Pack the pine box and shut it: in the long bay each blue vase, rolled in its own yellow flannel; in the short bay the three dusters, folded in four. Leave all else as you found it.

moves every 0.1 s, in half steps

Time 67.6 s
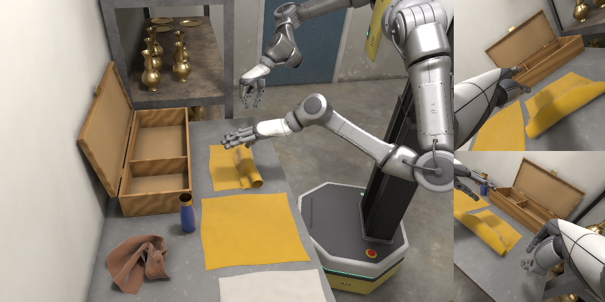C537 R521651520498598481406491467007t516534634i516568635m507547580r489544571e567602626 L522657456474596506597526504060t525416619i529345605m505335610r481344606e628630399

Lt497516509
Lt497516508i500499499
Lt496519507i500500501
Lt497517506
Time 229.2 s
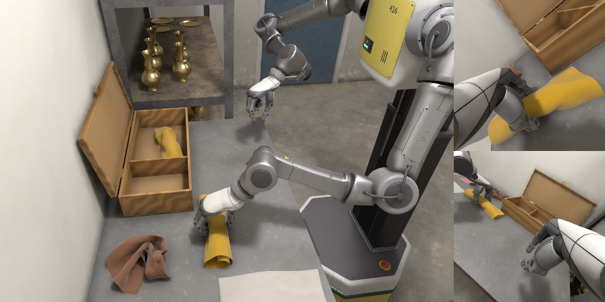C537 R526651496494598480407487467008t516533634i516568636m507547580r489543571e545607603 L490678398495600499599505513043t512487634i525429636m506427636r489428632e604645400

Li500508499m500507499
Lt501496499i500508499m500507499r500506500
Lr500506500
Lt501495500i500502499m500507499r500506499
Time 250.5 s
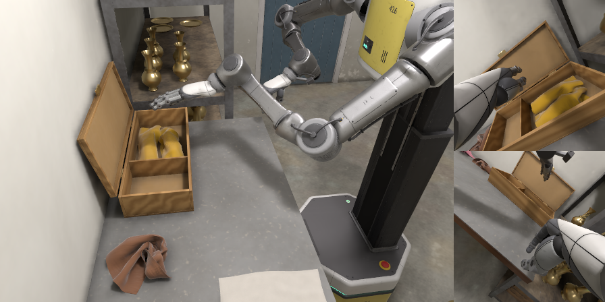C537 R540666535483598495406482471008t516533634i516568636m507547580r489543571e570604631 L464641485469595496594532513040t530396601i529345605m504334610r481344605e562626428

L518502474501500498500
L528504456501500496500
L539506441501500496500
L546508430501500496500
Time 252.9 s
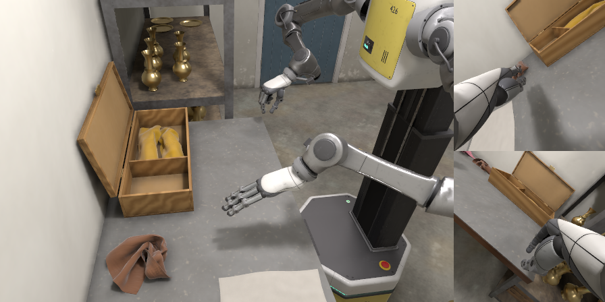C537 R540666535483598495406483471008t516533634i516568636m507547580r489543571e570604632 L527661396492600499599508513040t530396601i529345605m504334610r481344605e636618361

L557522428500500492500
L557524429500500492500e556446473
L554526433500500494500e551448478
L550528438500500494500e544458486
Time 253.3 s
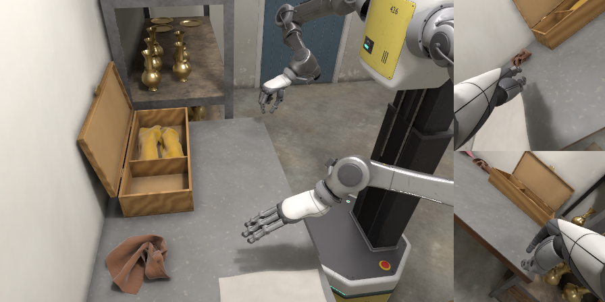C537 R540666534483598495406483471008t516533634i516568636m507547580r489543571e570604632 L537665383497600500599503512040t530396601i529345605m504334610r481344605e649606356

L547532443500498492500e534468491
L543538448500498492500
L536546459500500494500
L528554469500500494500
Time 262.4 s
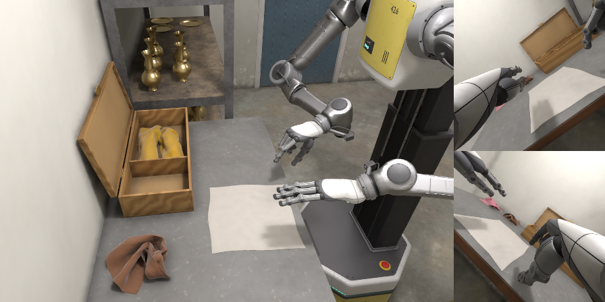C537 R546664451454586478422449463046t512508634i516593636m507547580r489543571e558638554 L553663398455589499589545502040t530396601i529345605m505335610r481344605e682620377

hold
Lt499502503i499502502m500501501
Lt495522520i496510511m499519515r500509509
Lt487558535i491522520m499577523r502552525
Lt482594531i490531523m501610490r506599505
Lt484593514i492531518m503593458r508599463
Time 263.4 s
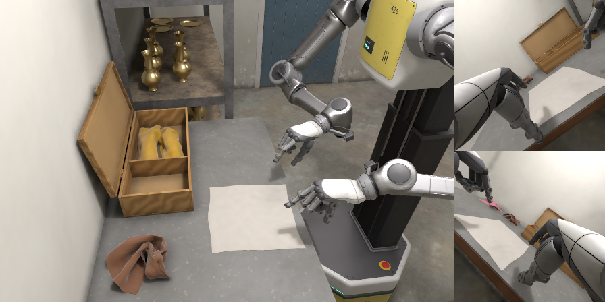C537 R546664451454586478422449463046t512508634i516593636m507547580r489543571e558638554 L553663398455589499589545502073t509509633i517387634m507453585r489456573e682620377

hold
hold
hold
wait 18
R502500499499500502500 L502500501499500502500t501495501i500506501
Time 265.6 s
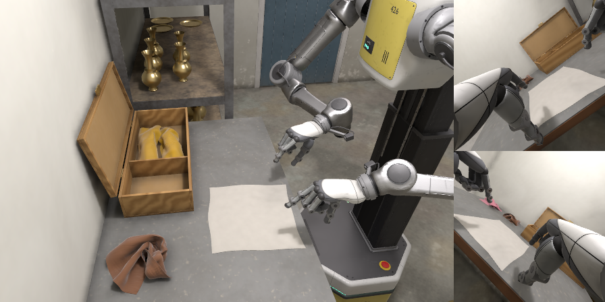C537 R546664451454586478422449463046t512508634i516593636m507547580r489543571e558638554 L553663398455589499589545502074t509510633i517387634m507453580r489456571e682620377

R502502492 L501504496499500504500t501492501i499510501
R505506485498500501500 L502510492500502506500t502489501i500512501
R506508479497500503500 L503514489500502506500t502489500i500511500
R506512475498500506500e506500473 L507520485500502508500t502490500i500505500
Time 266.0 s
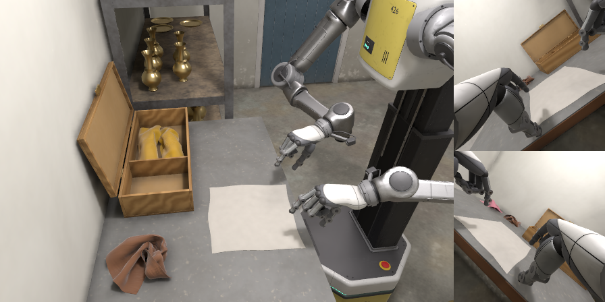C537 R547665447452585477423447464046t512508634i516593636m507547580r489543571e559639551 L553666396451587500587549500054t511497634i516402635m507453580r489456571e684623380

R506516473498500506500e505500470 L507522485499502510500t501497500i500505500
R506518475 L505524489501502511500t501497500i500503500
R504520480497500503500 L504526493501502511500t500497500i500504500
R503520489496500505500 L503526497500502508500t500491500i500509500m500500498r500500498
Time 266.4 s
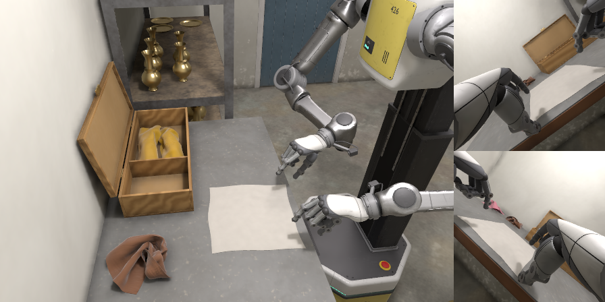C537 R547670442449583476425444465046t512508634i516593636m507547580r489543571e561639546 L554671393445583501583555499047t512493634i516406635m507453580r489456571e687629389

R503522497 L504526501t500499500i500501500m500501500r500501500
R502522501 L502524501m500500501
R502524501 L502524501m500500501r500500501
R501528502 L501526502t500501500i500498500
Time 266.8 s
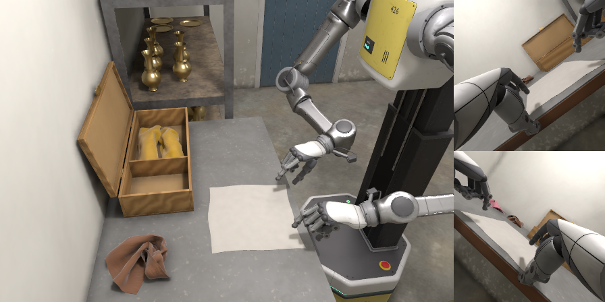C537 R547675442448582476426443465046t512508634i516593636m507547580r489543571e563641545 L554676393444583501583556499046t512492634i516407635m507453580r489457571e687633394

R503528503e502502499 L501526502
R501528502 L501526502
R502530501 L502526501
R502530501 L502524501
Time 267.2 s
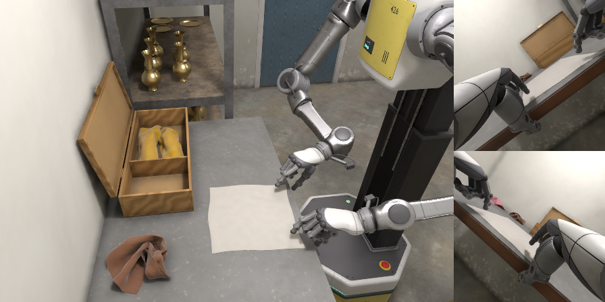C537 R547682442448582476426443465046t512508634i516593636m507547580r489543571e564642545 L554683393444583501583556499046t512492634i516407635m507453580r489456571e686636398

R501526502 L501520502
R501518502 L503514503
R501510502 L501508502
R501504502
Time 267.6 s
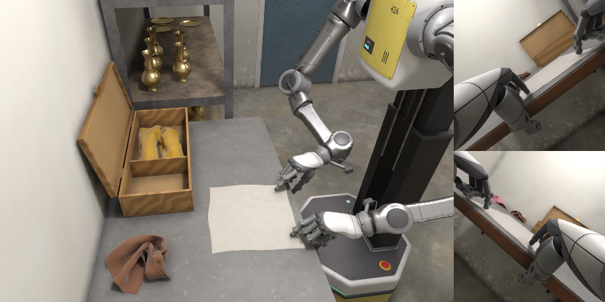C537 R547686442448582476426443465046t512508634i516593636m507547580r489543571e566643545 L554686393444583501583556499046t512492634i516407635m507453580r489456571e685638400

L502500501
hold
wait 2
R502502501 L501500502
R502506501 L501502502
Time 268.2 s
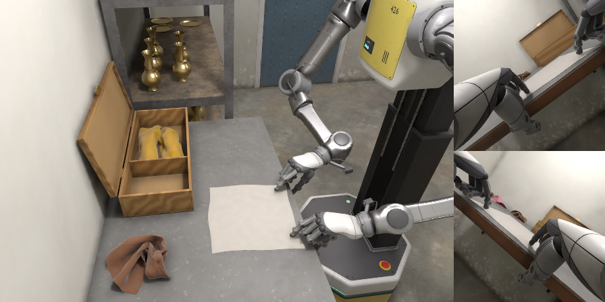C537 R547686442448582476426443465046t512508634i516593636m507547580r489543571e566643545 L554687393444583501583556499046t512492634i516406635m507453580r489456571e685638400

R501506502 L501504502
R501506502
Li500502500
R501500502i501498500
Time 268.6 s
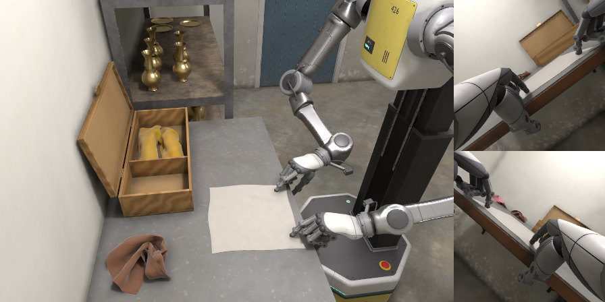C537 R548687442448582476426442465047t512508634i516596635m507547580r489543571e567643545 L554687393444583501583556499047t512492634i516404635m507453580r489456571e685638401

R501500502i501497500 L502502501i500503501
R504500501i501496500 L504500501i500504501
R508500502 L510500503
R514500502i501495500 L511500503
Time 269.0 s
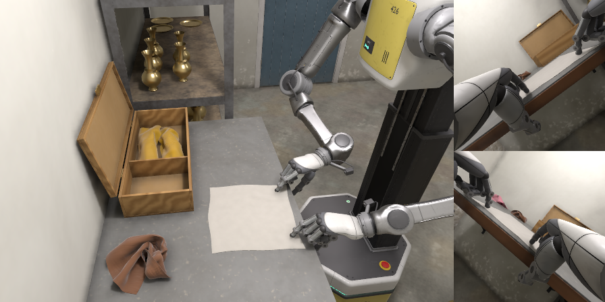C537 R548687442448582476426443465047t512508634i516596635m507547580r489543571e567644545 L555687393444583501583556499048t512492634i516404636m507453580r489456571e686638401

R516502503 L516500503i501506500
R518502503i500494500 L518500503i501507500
R520502504 L520502504
R520502504i500493501 L520502504
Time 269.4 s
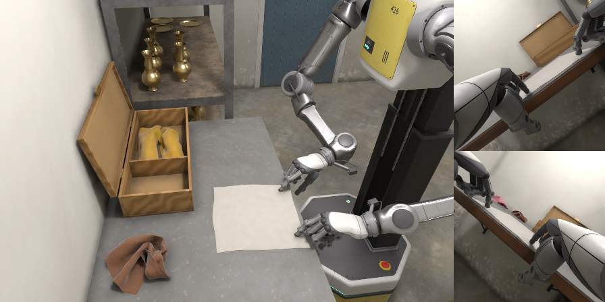C537 R551688442448582476426442465047t512508634i516596635m507547580r489543571e569645545 L558687393444583501583556499047t512492634i516405635m507453580r489456571e689637403

R520502504 L520500504i501506500
R518502503i501492501 L518500503i501507500
R518502503 L518502503
R518502503i501490500 L518502503
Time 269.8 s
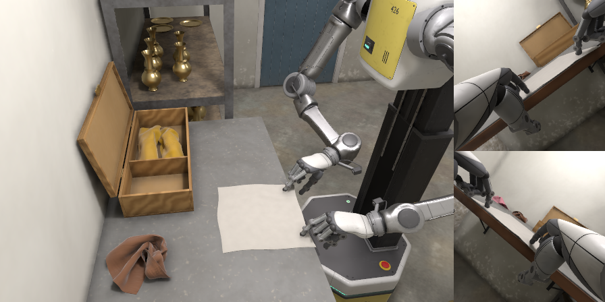C537 R555688443448582476426442466047t512508634i516597635m507547580r489543571e571646545 L561687394444583501583556499047t512492634i517406635m507453580r489456571e692636405

R518502503 L518500503i500507500
R516502503i501490500 L516500503
R511502503i501490500 L511502503
R508504502 L508502502i500506501
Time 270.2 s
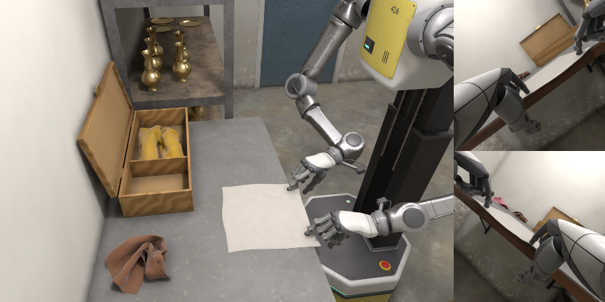C537 R558687443448582476426442466047t512508634i516595635m507547580r489543571e573647545 L564687394444583501583556499046t512492634i516407635m507453580r489456571e694635406

hold
Ri501490501
Ri501489501
hold
Ri501488500
R501502502 L500500500
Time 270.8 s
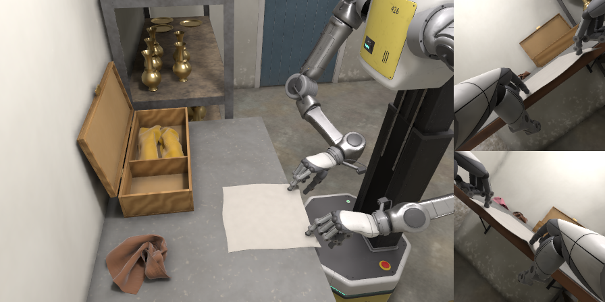C537 R558687443447581475426442466047t512508634i516595635m507547580r489543571e573647545 L565687394444583501583556499046t512492634i516406636m507453580r489456571e694635406

R498496501 L496498501
R491492502i501488500 L489494501
R482488499 L481490501
R476488495i500494500 L472490502i501502500
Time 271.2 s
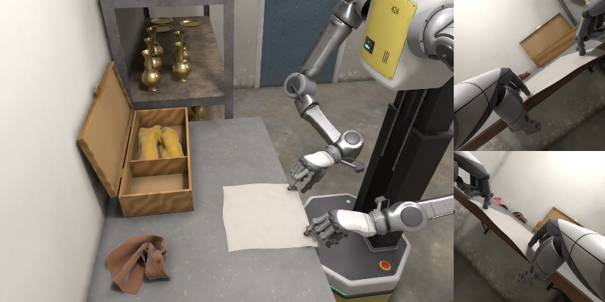C537 R555685442448582476426443465041t512508634i517584635m507547580r489543571e571646545 L562685394444583501583556499043t512492634i516412636m507453580r489456571e693635404

R472492489i500499500 L467494507i500499500
R472496483i500503500e486486485 L466496509i500496500
R473498477i499508500 L468498509i499495500
R476498476i499508500 L470498510
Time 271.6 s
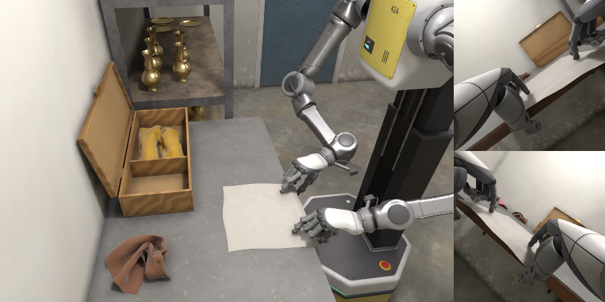C537 R549685438448582476426443465043t512508634i517589636m507547580r489543571e569644543 L554685395444583501583556499045t512492634i516408636m507453580r489456571e687637401

R482498482i499507500 L477500508
R490498491 L486498504
R497498497
hold
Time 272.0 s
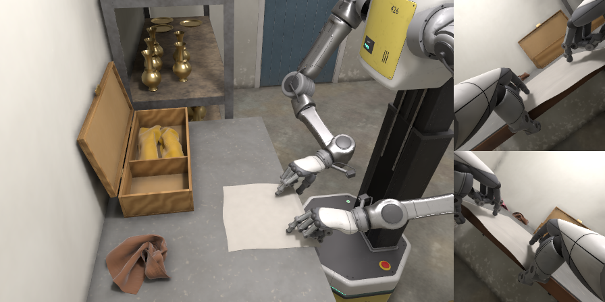C537 R547685436448582476426443465046t512508634i516594635m507547580r489543571e568643540 L551685396444583501583556499046t512492634i516407636m507453580r489456571e684639401

hold
L501498502
Ri500498500 L501498502t500499500
R503496503t500502500i500495500 L504496501t500497500i500502500
R505494504 L506494502
R507494504i500495500 L506494502t500497500
R506494506t500502500i500495500 L506494500t500497500i500503500
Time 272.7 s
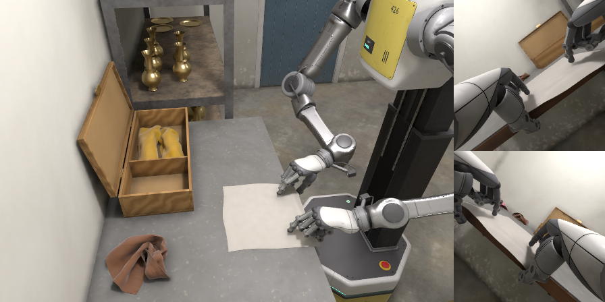C537 R548685436448582476426443465042t512510634i516589635m507547580r489543571e569643541 L552685396444583501583556499042t512489634i516409636m507453580r489456571e684638401

R505494506i500495500 L506494500
R505494506t500502500i500495500 L508494500t500498500
R505494504i500495500 L508494500t500498500i500503500
R505494504t500502500i500495500 L506492502t500498500i500504500
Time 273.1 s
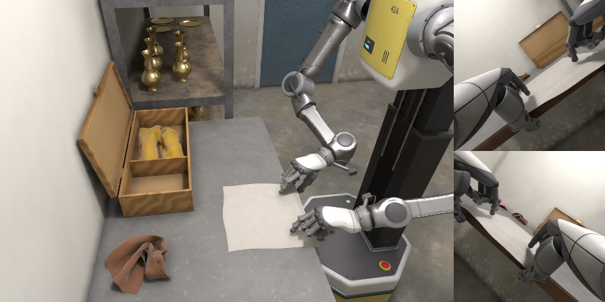C537 R548684437448582476426443465037t512512634i516583636m507547580r489543571e569644541 L553684396444583501583556499039t512487634i516412636m507453580r489456571e686637400

R507494504i500494500 L506492502t500498500
R506494506t500503500i500494500 L506494502t500498500i500505500
R505494506i500494500 L506494500i500506500
R505494506t501504500i500494500 L506494500t500498500i500506500
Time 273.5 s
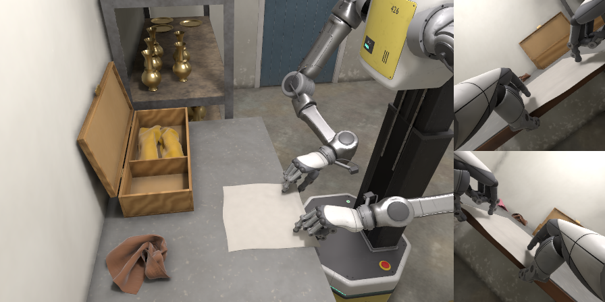C537 R549683438448582476426443465031t513514634i516576636m507547580r489543571e569644542 L554683395444583501583556499034t513485634i516417636m507453580r489456571e687636400

R505494506t501504500i500494500 L506494500t500497500i500507500
R505494504t501505500i500494500 L506494502i500508499
R505494504t501505500i500494500 L506494502t501496500i500507499
R507494504t501506500i501494500 L506494500t501496500i500507500
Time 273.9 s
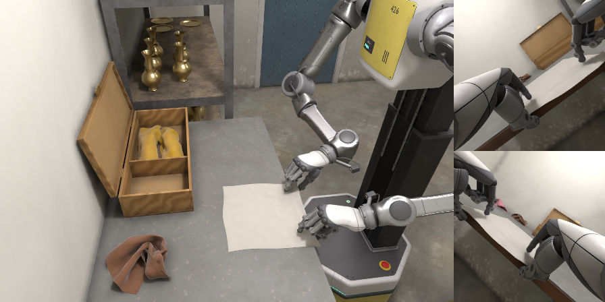C537 R550682438448582476426443465024t513518634i516570636m507547580r489543571e569644542 L555682395444583501583556499027t513482634i516425636m507453580r489456571e688635400

R506494506t501506500i501494500 L506492500t501495500
Rt501506500i501494500 L506494500t501495500i500505500
R505498506t501506500i500494500e494496498 L506498502t501495500i501507500
R505500506t501506500i500494500 L506500502t501495500i501507500
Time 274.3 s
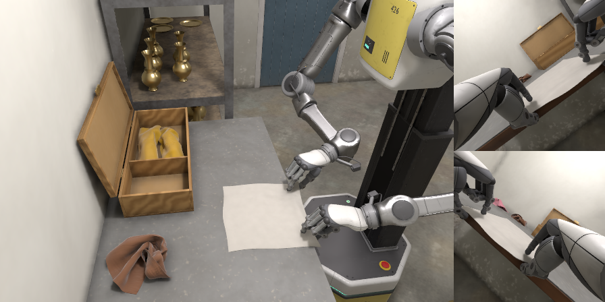C537 R551681439448582476426443465014t514525634i517563636m507547580r489543571e568644543 L556681395444583501583556499019t514477634i516431636m507453580r489456571e689635399

R505502504t501506500i501494500 L506500500t501495500i501506500
R505502504t501506500i501494499 L506502500t501495500i501506500
R507502504t501506500i501493498 L508502500t501495500i500506500
R506502506t501505500 L508502502t501495500i500506500
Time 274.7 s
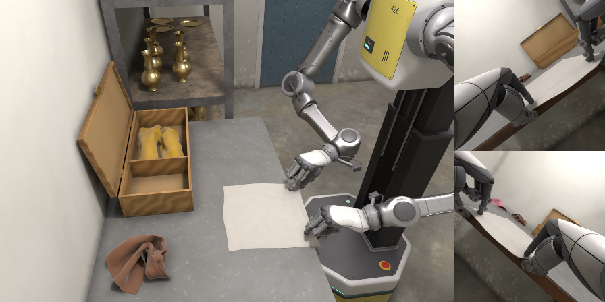C537 R552682439448582476426443465003t516533634i518557636m507547580r489543571e569644543 L558682395444583501583556499008t515470634i518439636m507453580r489456571e690635400

R505504506t501505500i500499500 L506502502t501495500i501507499
R503504505t501505500 L504504499t501495500i502509498
Rt501505500 L504504499t501495500i501505499
Rt501505500 Lt501495500
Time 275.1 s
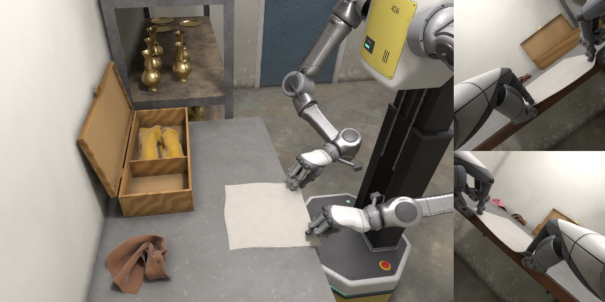C537 R553682440448582475426443465000t517539634i518556636m507547580r489543571e569644543 L558682395444583501583556499002t516464634i518440637m507453580r489456571e690634401

Rt501505500 Lt501495500
Rt501506500 L502504501t501496500
Rt501506500 Lt501496500
R499502502t501507499 L502502501t501496500
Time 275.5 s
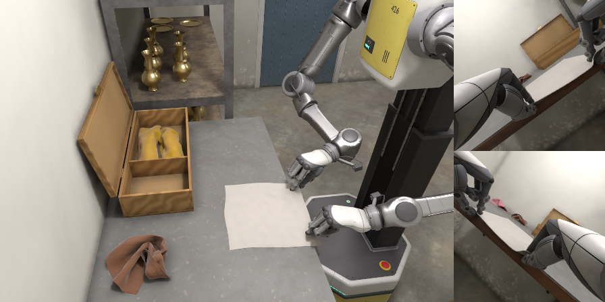C537 R553682440448582476426443465000t517541635i518558636m507547580r489543571e569644543 L558682395444583501583556499000t517460634i518440637m507453580r489456571e690634401

R499500502t501509499 L502500501t501495500
R499498502t502512496i502488496m500500499r500500499 Lt501495500
R497496503t502520492i503479492m500500496r500500497 L502498501t501494500
R499496502t503525489i505472488 L501496502t501493500
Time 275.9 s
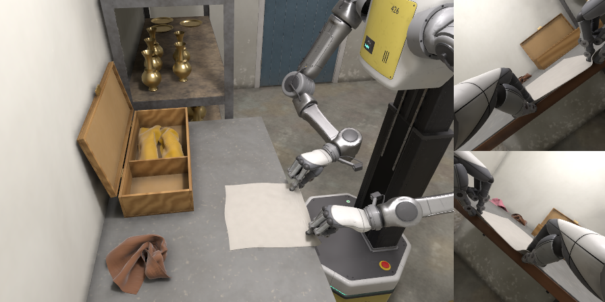C537 R553682440448582476426443465000t517544635i521558637m507547579r489543570e569644543 L558682394444583501583556499000t517457635i518440637m507453580r489456571e690634400

Rt503525490m500500497r500500497 Lt501494499i501506498
Rt503523490i497477489m500500497r500500497 Lt501488495i502515495m500500498r500500499
R501498502t502523491i501475489m500500497r500500497 Lt503480492i504523491m500500496r500500497
Rt503524490m500500497r500500497 Lt503474489i504526489
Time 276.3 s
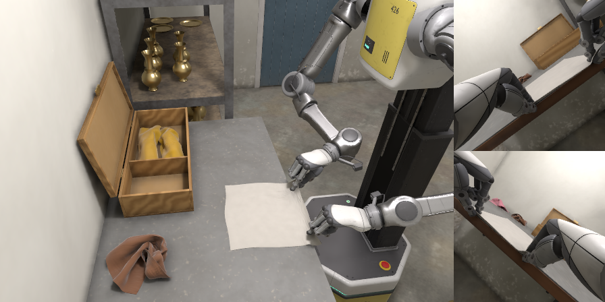C537 R553681440448582476426443465000t518545635i518556636m507547574r489543566e569644543 L558681395444583501583556499000t517457636i518443636m507453578r489456570e690634400

Rt503524490m500500497r500501497 Lt503473489i505525489m500500497r500500497
Rt503524490m500500497r500501497 Lt503474490m500500497r500500497
Rt503525490m500500497r500501497 Lt503474490m500500497r500500497
Rt503525490m500500497 Lt503474490m500500497r500500497
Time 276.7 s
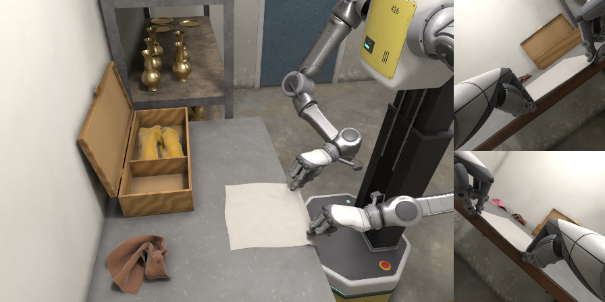C537 R553681440448582476426443465000t517544635i519555636m507547571r489544563e569644543 L558681395444583501583556499000t517457636i518443636m507453574r489456566e690634400

Rt503525490m500501497r500501498 Lt503474489m500500497r500499497
Rt503525490 Lt503474489m500500497r500499497
Rt503525490m500501499r500502499 Lt503474489m500500497r500499497
Rt503525490 Lt503474490m500500497r500499497
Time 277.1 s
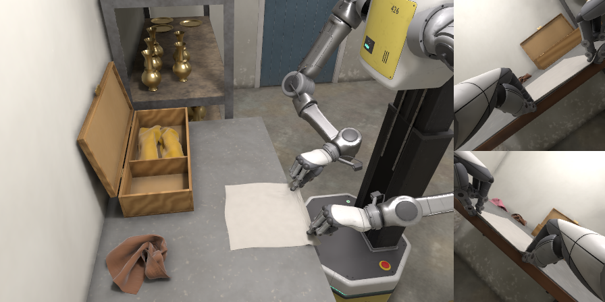C537 R553681440448582476426443465000t517544635i519555636m507548568r489545561e569644543 L558681395444583501583556499000t517457635i518443636m507453571r489455563e690634400

Rt503525490 Lt503474490m500499498
Rt503525490 Lt503474490m500499498r500499499
Rt503525490 Lt503474489m500499499r500499499
Rt503525490 Lt503474489
Rt503525490 Lt503474489
Rt503525490 Lt503474490
Rt503525490 Lt503474490
Rt503525490 Lt503474490
Rt503525490 Lt503474489
Rt503525490 Lt503474489
Rt503525490 Lt503474489
Rt503525490 Lt503474490
Rt503525490 Lt503474490
Rt503525490 Lt503474490
Rt503525490 Lt503474489
Rt503525490 Lt503474489
R501494502t503525490 L502494501t503474489
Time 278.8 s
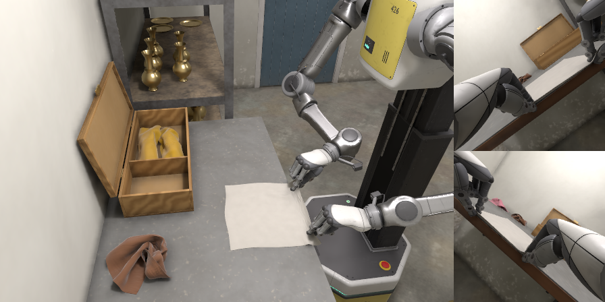C537 R553681440448582476426443465000t517544635i519555636m507548568r489547560e569644543 L558681395444583501583556499000t517457635i518443636m507452568r489454560e690634400

R499488502501500496500t503525490 L500490500499500496500t503474490
R498478501503498490500t503525490 L496478501500500492500t503474490
R494468500504498487500t503525490 L494468500502500488500t503474490
R489460501505500483500t503525490 L489460501503502484500t503474489
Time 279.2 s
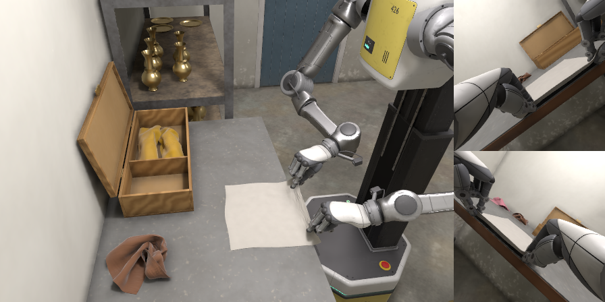C537 R552677440454586477423448464000t517544635i519555636m507548568r489547560e567643544 L558678394449586502586551499000t517457636i518443636m507452568r489454560e689629392

R485458500506500481500t503525490e478486497 L485456502501502482500t503474489
R482458499506500481500t503525490e475482494 L479456500501500482500t503474489
R475458499506500481500t503525490 L475458499502500480500t503474490
R469460499504500480500t503525490 L471460500504500480500t503474490
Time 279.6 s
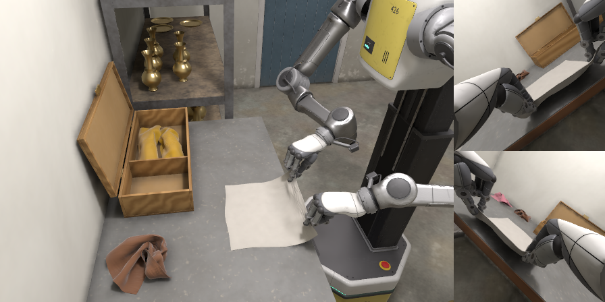C537 R548669439467592481416462462000t517544635i519556636m507548568r489547560e563640544 L554669394461592504592539500000t517457636i518443636m507452568r489454560e679616372

R467464498504502480500t503525490 L467462498504500480500t503474490
R465466498503502482500t503525490 L465466498501500482500t503474489e419432429
R463468497503500482500t503525490 L463468497501500482500t503474489
R459474498503500482500t503525490e474476490 L461472497503500482500t503474489
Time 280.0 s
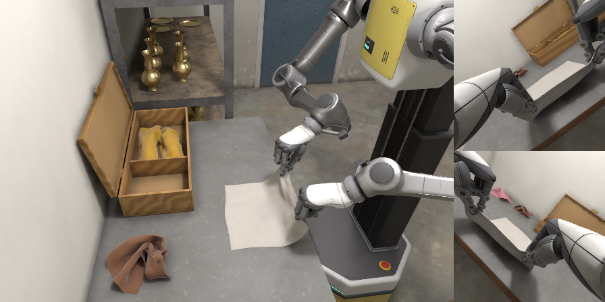C537 R541662438480597484411475461000t517544635i519556636m507548568r489547560e559637542 L546663393475597506597525501000t517457636i518443636m507452568r489454560e663602357

R457478497505502483500t503525490e474474488 L457476497503500482500t503474490
R457482497505502483500t503525490e477476487 L455480497502500480500t503474490
R457486495503502482500t503525490 L456486495502500480500t503474490
R455490497503502482500t503525490 L456490495503500482500t503474489
